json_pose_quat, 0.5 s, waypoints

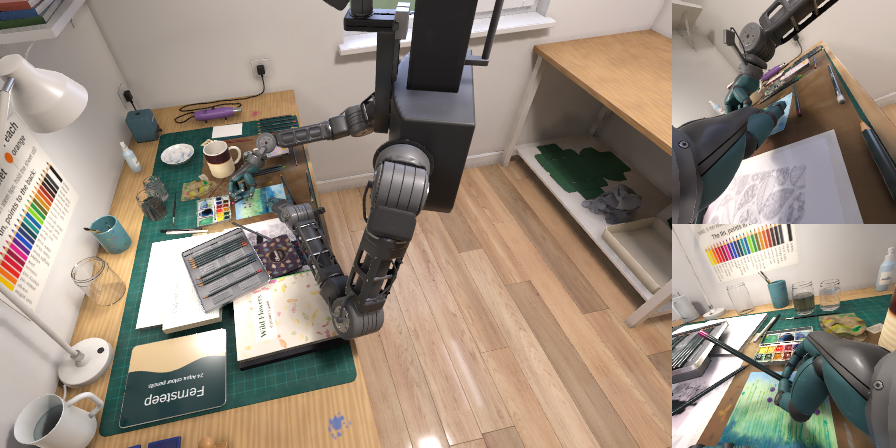R 590 -32 767, -23 67 -70, 95 32 -1, 0, tips 18 37 105, 19 53 108, 7 45 63, -10 43 56. L 424 -3 726, 19 -18 -97, -71 66 -26, 21, tips 55 -104 75, 24 -134 108, 5 -146 109, -15 -135 107. Base. Camera 23 804 1678, 18 -64 -75, -98 -22 -5
{"right": {"position": [0.590, -0.032, 0.767], "rotation": [0.315, -0.540, -0.749, -0.220], "gripper": 0.000, "thumb": [0.018, 0.037, 0.105], "index": [0.019, 0.053, 0.108], "middle": [0.007, 0.045, 0.063], "ring": [-0.010, 0.043, 0.056]}, "left": {"position": [0.424, -0.003, 0.726], "rotation": [0.051, -0.394, 0.910, -0.120], "gripper": 0.021, "thumb": [0.055, -0.104, 0.075], "index": [0.024, -0.134, 0.108], "middle": [0.005, -0.146, 0.109], "ring": [-0.015, -0.135, 0.107]}, "base": [0.000, 0.000, 0.000]}

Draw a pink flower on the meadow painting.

{"right": {"position": [0.590, -0.028, 0.766], "rotation": [0.316, -0.540, -0.748, -0.220], "thumb": [0.019, 0.054, 0.094], "index": [0.022, 0.039, 0.099]}, "left": {"position": [0.420, 0.001, 0.714], "rotation": [0.039, -0.397, 0.912, -0.093], "gripper": 0.006, "index": [0.024, -0.124, 0.115], "middle": [0.004, -0.144, 0.111], "ring": [-0.015, -0.132, 0.110]}}
